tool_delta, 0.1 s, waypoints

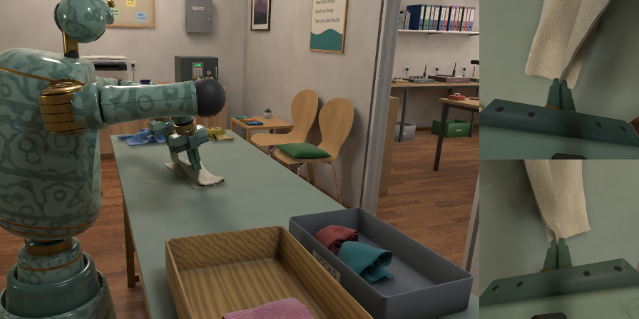R -127 398 1299, 22 96 15, 85 -26 46, 3. L -235 403 1529, 24 96 14, -84 28 -47, 3. Base. Camera 469, 1 28 96, 100 -2 0

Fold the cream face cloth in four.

R498483526500500499498 L499521523500500499498 B500500500
